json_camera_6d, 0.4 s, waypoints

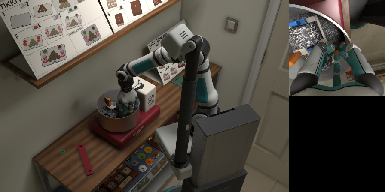R -84 81 1762, 4 78 63, -27 62 -74, 11, tips 0 -14 146, 13 -4 146, 8 11 146, -8 11 146, -14 -5 147. Base. Camera 2286, 0 -74 -68
{"arm": {"position": [-0.084, 0.081, 1.762], "rotation": [0.963, 0.134, -0.233, -0.265, 0.617, -0.741], "gripper": 0.011, "thumb": [0.000, -0.014, 0.146], "index": [0.013, -0.004, 0.146], "middle": [0.008, 0.011, 0.146], "ring": [-0.008, 0.011, 0.146], "little": [-0.014, -0.005, 0.147]}, "base": [0.000, 0.000, 0.000]}

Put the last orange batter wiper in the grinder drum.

{"arm": {"position": [-0.085, 0.081, 1.760], "rotation": [0.955, 0.157, -0.254, -0.295, 0.611, -0.735], "gripper": 0.013, "thumb": [0.000, -0.015, 0.146], "index": [0.014, -0.004, 0.146], "middle": [0.008, 0.012, 0.146], "ring": [-0.009, 0.012, 0.146], "little": [-0.016, -0.005, 0.147]}, "base": [0.000, 0.000, 0.000]}
